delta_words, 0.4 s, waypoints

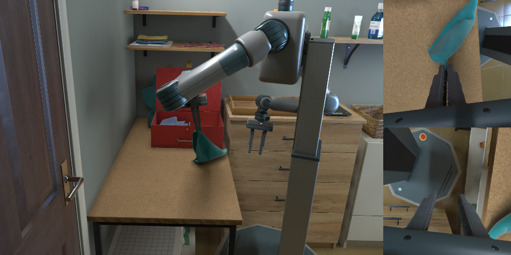R 343 696 1586, -12 98 -16, -99 -11 7, 44. L 47 567 1565, 19 98 -1, 98 -19 -2, 4. Base. Camera 1548, 1 34 94, 100 -2 0

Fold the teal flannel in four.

R right 0 L left 48 down 66 near 46 tipleft 5 close 4 B500500500
